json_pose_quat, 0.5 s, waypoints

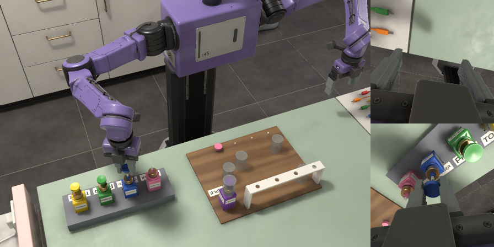R 489 -489 1016, 0 1 -100, -56 -83 -1, 26. L 432 338 981, 0 0 -100, 0 -100 0, 94. Base. Camera 1214 -629 1971, -62 28 -73, 41 91 0
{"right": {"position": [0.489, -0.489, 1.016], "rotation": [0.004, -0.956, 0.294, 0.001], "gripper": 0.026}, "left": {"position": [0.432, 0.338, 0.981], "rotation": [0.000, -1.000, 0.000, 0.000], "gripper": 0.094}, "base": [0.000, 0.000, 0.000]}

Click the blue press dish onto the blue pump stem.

{"right": {"position": [0.488, -0.489, 1.003], "rotation": [0.003, -0.956, 0.295, 0.000], "gripper": 0.016}, "left": {"position": [0.432, 0.339, 0.981]}}
